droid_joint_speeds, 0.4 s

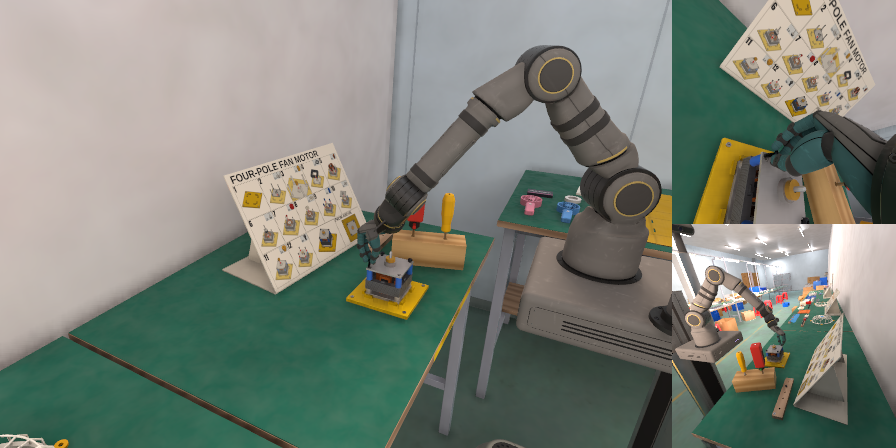R joints -24 33 2 109 -66 38 107, 501 114 103, -3 -9 -100, 87 -49 2, 3, tips 12 33 104, 21 48 105, 5 48 104. Torso joints 590. Base. Camera 139 938 577, 44 -80 -40, -87 -49 1

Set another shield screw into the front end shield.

[-0.13, 0.06, -0.04, -0.02, -0.11, 0.16, 0.13, 1.00, 0.000, 0.000, 0.000, 0.000, 0.000, 0.000, 0.000, 0.000, 0.000, 0.000, 0.000, 0.000, 0.000]
